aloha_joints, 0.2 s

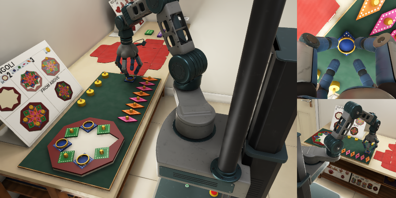R joints 68 -38 24 103 0 53 -122, 459 -351 67, 0 0 -100, -3 100 0, 50, tips 0 -35 158, 34 0 158, 0 34 158, -34 0 158. Torso joints 533. Base. Camera 7 636 665, 27 -76 -59, -95 -31 -4
[1.192, -0.668, 0.416, 1.792, 0.003, 0.932, -2.124, 0.31, 0.000, -0.035, 0.158, 0.034, 0.000, 0.158, 0.000, 0.034, 0.158, -0.034, 0.000, 0.158, 0.533, 0.000, 0.000, 0.000]

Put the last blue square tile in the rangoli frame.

[1.192, -0.668, 0.442, 1.804, 0.003, 0.894, -2.124, 0.31, 0.000, -0.035, 0.158, 0.034, 0.000, 0.158, 0.000, 0.034, 0.158, -0.034, 0.000, 0.158, 0.533, 0.000, 0.000, 0.000]
